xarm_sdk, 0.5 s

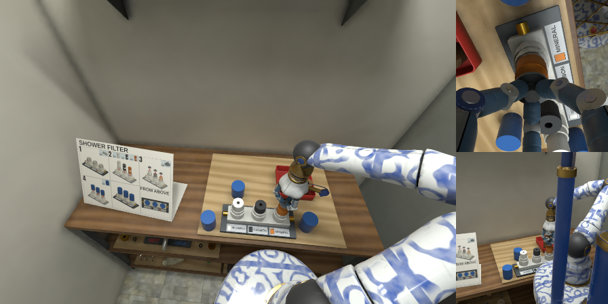R 391 -23 177, 0 1 -100, -66 75 1, 11, tips 0 -13 146, 12 7 146, -12 7 146. Base. Head 5 47. Camera 19 157 819, 68 5 -73, 8 -100 0
arm.set_servo_cartesian([391.4, -22.9, 177.0, 179.6, 0.1, -138.3])
arm.set_gripper_position(65)
arm.move_thumb(0.0, -13.2, 146.0)
arm.move_index(11.7, 6.6, 146.2)
arm.move_middle(-11.9, 6.9, 146.2)
base.move(0.0, 0.0, 0.0)
head.move(4.5, 47.1)

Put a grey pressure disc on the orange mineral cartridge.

arm.set_servo_cartesian([392.5, -23.0, 154.4, 179.7, 0.1, -138.3])
arm.set_gripper_position(0)
arm.move_thumb(0.0, -5.0, 141.8)
arm.move_index(0.5, 0.1, 139.9)
arm.move_middle(-0.7, 0.3, 140.0)
